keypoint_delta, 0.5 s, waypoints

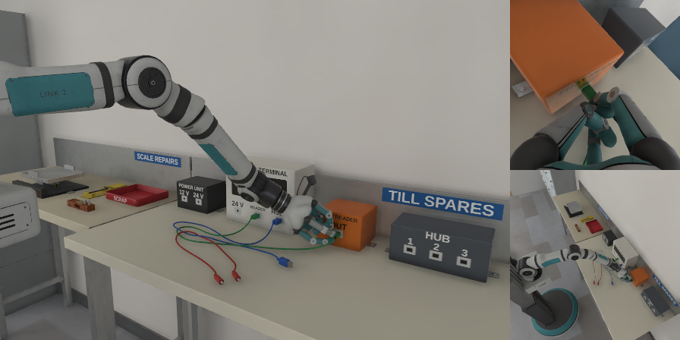R 210 387 983, 86 52 -2, -27 41 -87, 23, tips 0 31 93, -6 2 129, 4 7 140, -13 14 149, 17 6 111. Base. Camera 438, 0 21 98, 100 0 0

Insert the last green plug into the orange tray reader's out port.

R499503500498504491506492517t500498508i488504484m487488487r507493495l502500498 B500500500
